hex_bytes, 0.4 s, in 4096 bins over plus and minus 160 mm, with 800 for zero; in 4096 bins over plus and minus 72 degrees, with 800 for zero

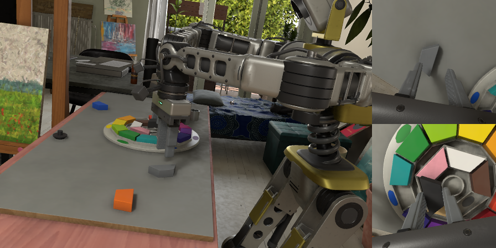R -44 291 1000, -10 99 -9, -44 4 90, 28. L -11 294 778, -1 100 0, -44 -1 90, 39. Base. Camera 1266, 4 29 96, 99 -12 0

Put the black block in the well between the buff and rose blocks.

7CC77983F8087F67DEC5380A77A8487FE7FA84AA58800800800
